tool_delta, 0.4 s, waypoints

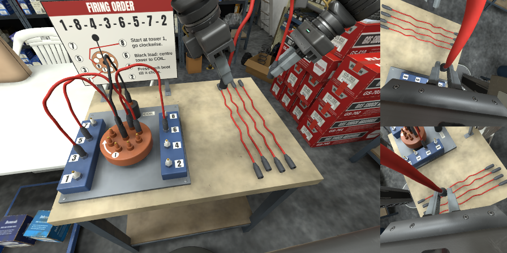R 240 249 445, -55 83 6, 11 1 99, 18. L 77 203 341, 45 89 6, 23 -5 -97, 18. Base. Head -10 48. Camera 512, 0 74 67, 100 0 0

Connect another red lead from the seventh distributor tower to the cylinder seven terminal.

R614443541495499508482 L457468411502505500482 B500500500
